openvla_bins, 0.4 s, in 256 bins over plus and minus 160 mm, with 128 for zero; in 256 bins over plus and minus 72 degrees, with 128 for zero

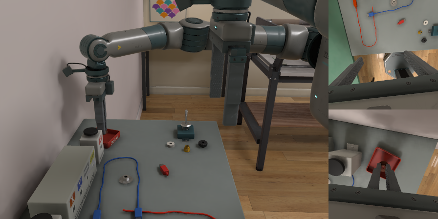R -199 61 950, -1 91 41, 1 -41 91, 15. L 117 -11 600, 0 91 40, -3 -40 91, 128. Camera 483, 1 -92 -40

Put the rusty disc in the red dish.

128 133 130 127 128 127 21 128 128 128 128 128 128 255
